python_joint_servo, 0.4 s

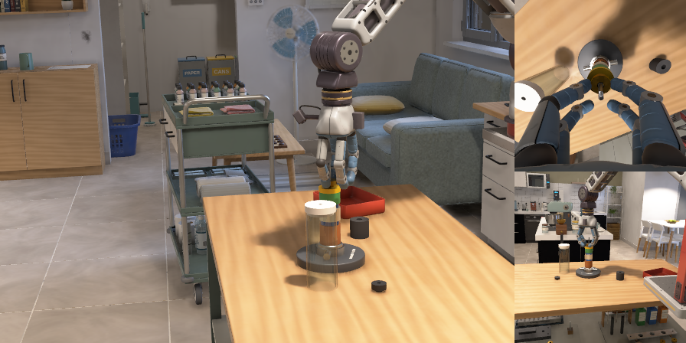R joints -29 47 82 0 51 150, 777 319 176, 0 0 -100, -51 -86 0, 25, tips 18 -19 147, 18 22 147, -18 18 146, -18 -18 147. Torso joints 536. Camera 1114 1885 572, -11 -97 -23, -99 12 -3
arm.servo_j([-0.509, 0.827, 1.428, -0.001, 0.890, 2.610])
arm.gripper.move(0.025)
arm.move_thumb(0.018, -0.019, 0.147)
arm.move_index(0.018, 0.022, 0.147)
arm.move_middle(-0.018, 0.018, 0.146)
arm.move_ring(-0.018, -0.018, 0.147)
torso.move(0.536)

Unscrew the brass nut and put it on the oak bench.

arm.servo_j([-0.503, 0.819, 1.446, -0.003, 0.881, 2.295])
arm.gripper.move(0.007)
arm.move_thumb(0.019, -0.003, 0.140)
arm.move_index(0.018, -0.005, 0.136)
arm.move_middle(-0.018, -0.005, 0.137)
arm.move_ring(-0.018, 0.005, 0.136)
